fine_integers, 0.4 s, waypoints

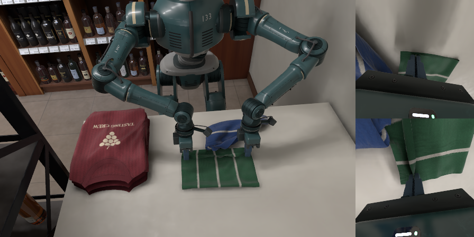R 487 -56 815, 17 -1 -98, 98 0 17, 3. L 492 183 815, 19 0 -98, 98 0 19, 2. Base. Camera 1081 -65 1678, -68 -1 -73, 5 100 -6
48701,-5556,81533,21284,21242,1782,258,49245,18334,81543,21267,21163,1956,248,0,0,0

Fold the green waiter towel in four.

48486,-5845,81779,20495,20471,3091,5,49011,18441,81792,20531,20401,3371,0,-8,-38,-1
